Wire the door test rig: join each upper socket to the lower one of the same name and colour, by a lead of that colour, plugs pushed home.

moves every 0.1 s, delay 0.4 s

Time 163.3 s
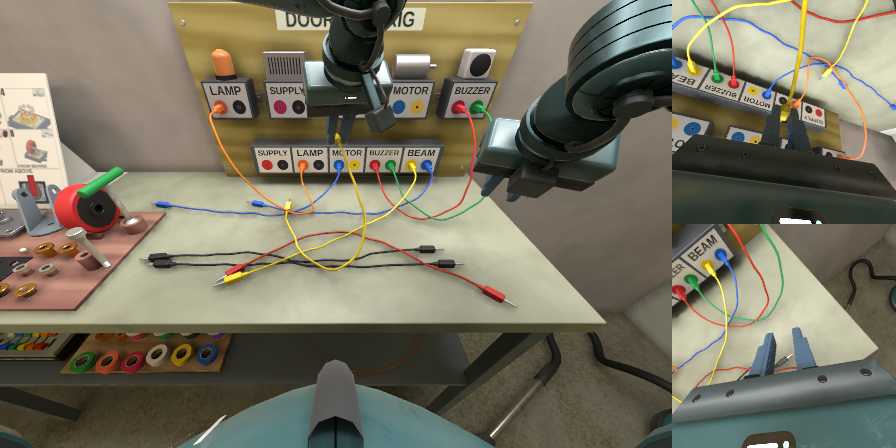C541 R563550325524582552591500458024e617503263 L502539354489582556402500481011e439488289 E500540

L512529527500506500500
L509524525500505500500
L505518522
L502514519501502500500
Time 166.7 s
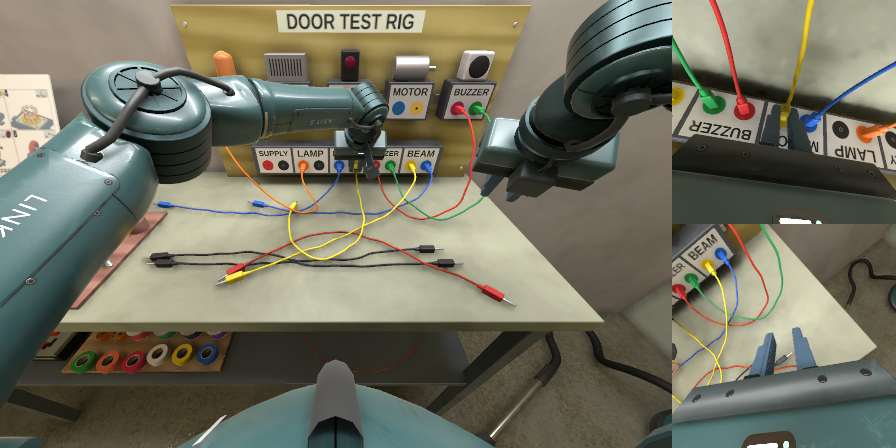C541 R563550325524582552591500458024e617503264 L513568389500581559400500500011e459519306 E500540

L500504516507501499500
hold
hold
R497503504 L500502508502501499500
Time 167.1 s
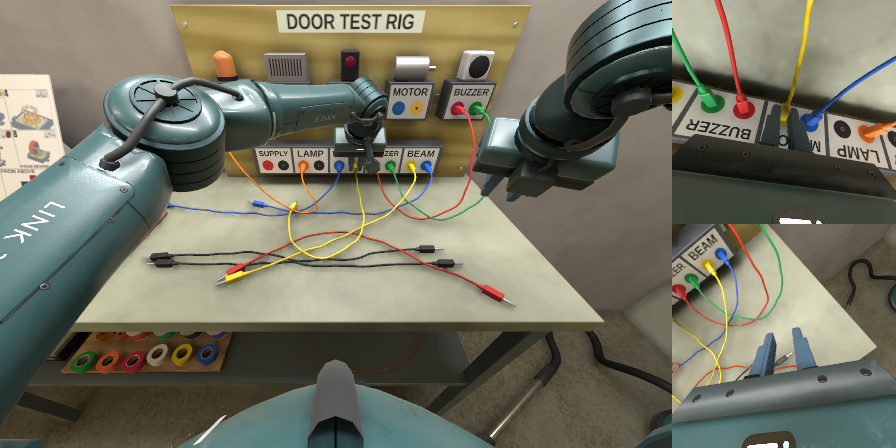C541 R563550325524582552591500458024e617503264 L513568390500582557400500500011e461521306 E500540

R492504505500499500500 L500500502500500499513
R487503505 L500500501
R483503504500498500500
R478503505500498500500
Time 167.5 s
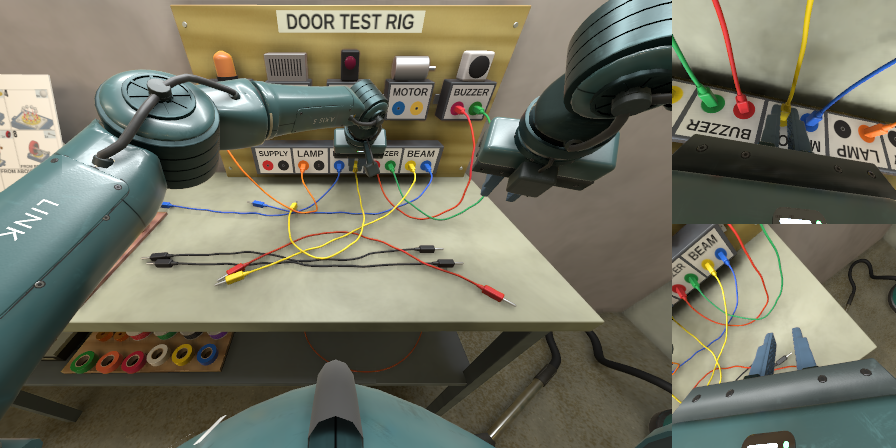C541 R563550325524582552591500458024e617503264 L513568390500581559400499500011e460520306 E500540

R475504507500497500500 L500498499
R474505507500497500500 L499491493
R474504507500497500500e478489515 L496483487
R473504507500497500500 L483478481500498500500
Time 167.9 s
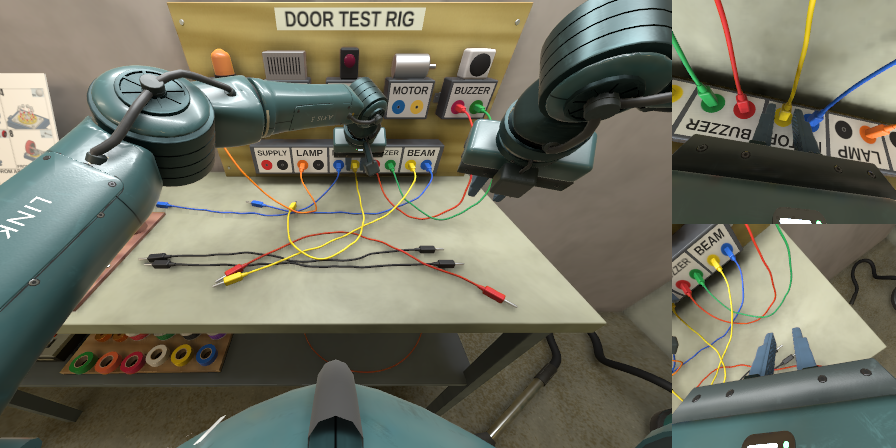C541 R558551326523582552591500459024e613500267 L513568389500581558400500500024e458519305 E500540

R472504507500497500500 L469479476500496500500e465467490
R472505507500497500500 L460484475499494500500
R473505507500497500500 L455489476499493500500
R474504507500497500500 L453492478499493500500
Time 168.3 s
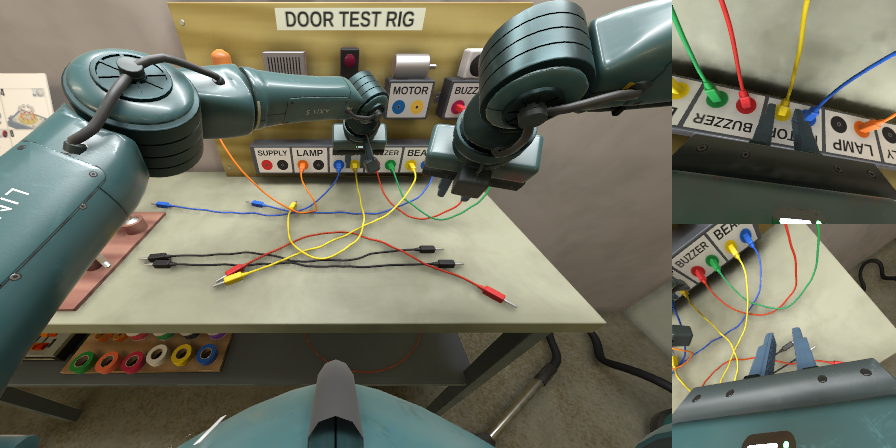C541 R547553329521582553593500463024e604496274 L513566387500581559400500500024e455515305 E500540

R473504507501496501500 L452493478499493500500
R473504507501496501500 L452494478499493500500
R473505507500497500500e476497511 L453494478500493500500
R473505507500497500500 L452494478499493501500
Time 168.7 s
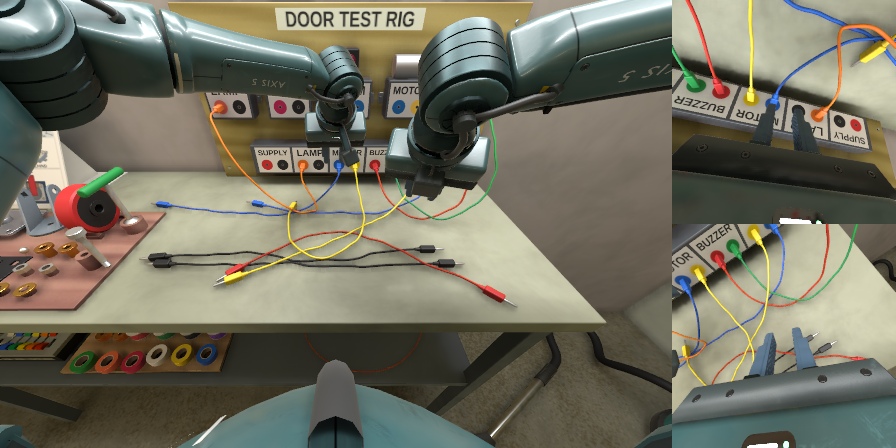C541 R535555332519582554594499467024e594494282 L499558377497581558400500494024e439503300 E500540

R473505507500497500500 L452493479499493501500e464492477
R473505507500497500500 L453494479499493500500e465494475
R473504507500497500500 L453494479499494500500e465498474
R473504507500497500500 L453494479500494500500e465501473
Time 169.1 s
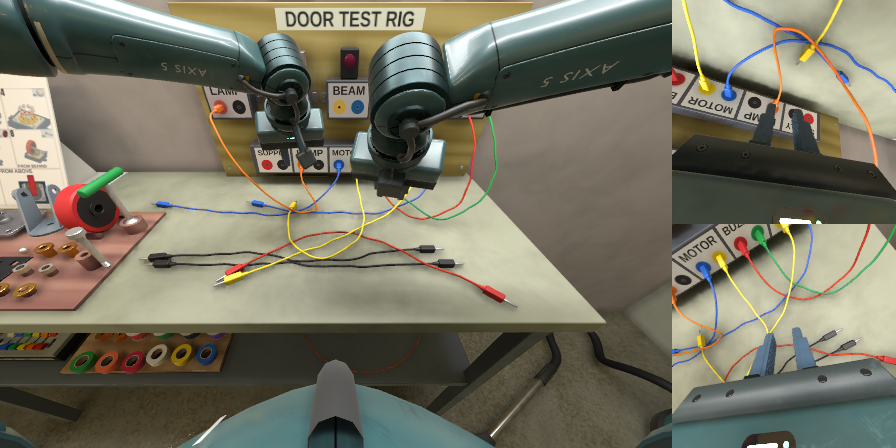C541 R522557335516582555596500472024e584493287 L476554367490581558402501482024e420497292 E500540

R473504507500497500500 L453493479500493500500e465506473
R473505507500497500500 L453493478499493501500e463516476
R473505507500497500500 L453493479499493501500
R473504507501497501500 L453493480500493500500e466522474
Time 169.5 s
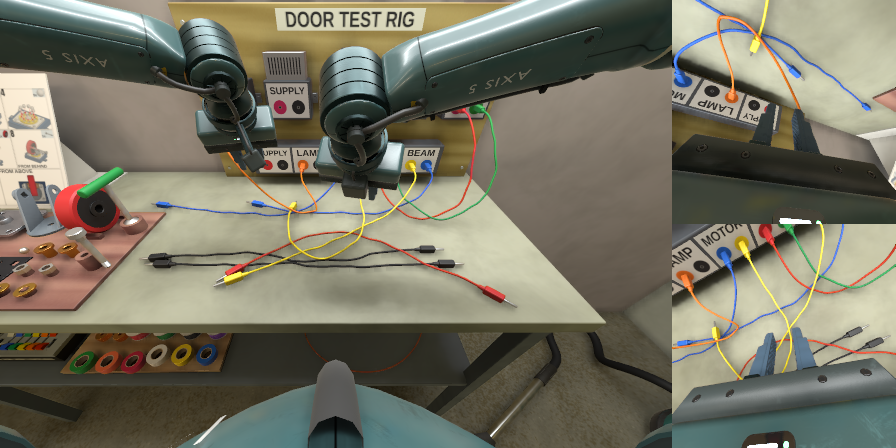C541 R510559338514582555597500477024e573494292 L455552357485582556404500473024e404495281 E500540

R473504507501497501500 L453494479500493500500e468526474
R473505507500497500500 L452493479499493500500
R473505507500496500500 L453493479499493500500
R474505507500497500500 L454493479500493501500e478530475
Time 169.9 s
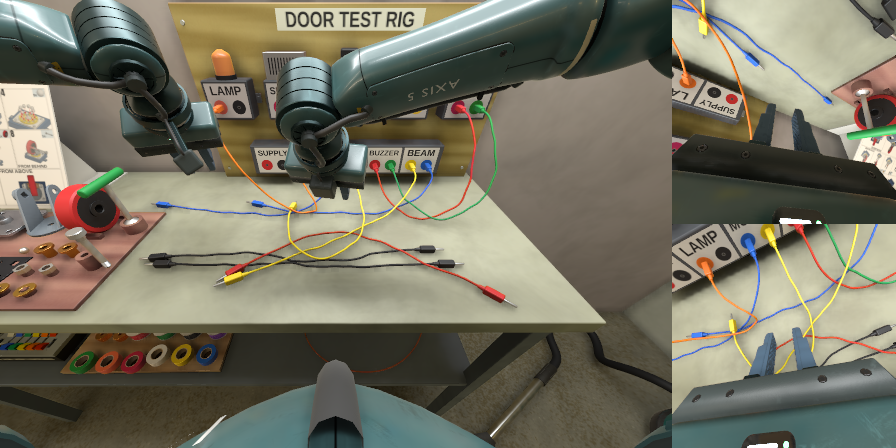C541 R498561341512582556598499481024e563496295 L434549348479582554407500463024e389501269 E500540

R475505507500497500500 L453493479500493501500e481531475
R477506506500497500500 L453494480500493500500
R480506505500497500500 L456494481500494500500
R484508504 L462494483499495501500
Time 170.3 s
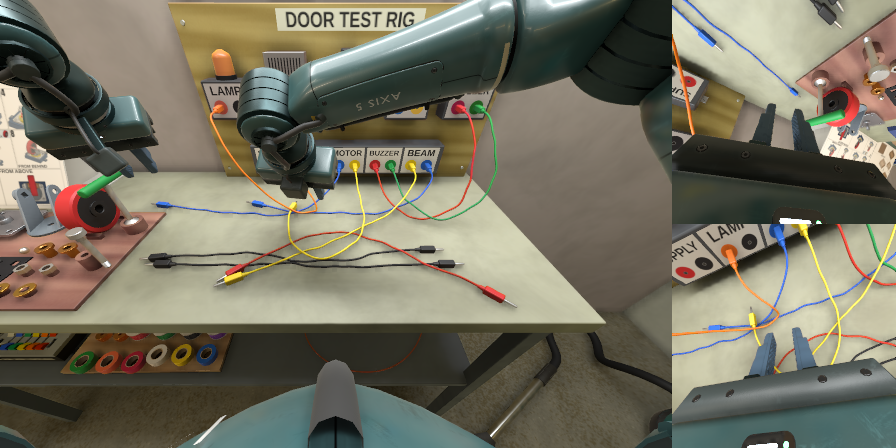C541 R487564344508582557599500485024e553499297 L413546339474582551411501454024e376512257 E500540

R488510503501498500500 L468495486499495501500
R493511503 L477496490
R497510501500499501500 L485498493500498500500
R499508500 L493499497
